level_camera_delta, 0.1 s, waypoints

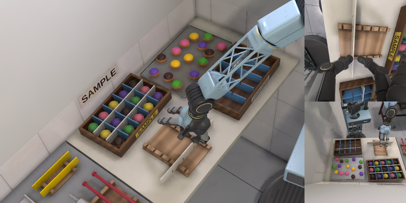R -28 1394 964, -15 98 14, -76 -21 62, 12, tips 0 -19 176, 30 125 157, 0 17 177, -30 124 157. Base. Camera 1508, -10 77 63, 99 13 0

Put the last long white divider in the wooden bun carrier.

R488508483499500500499i500500500m500500500r500501499 B500500500
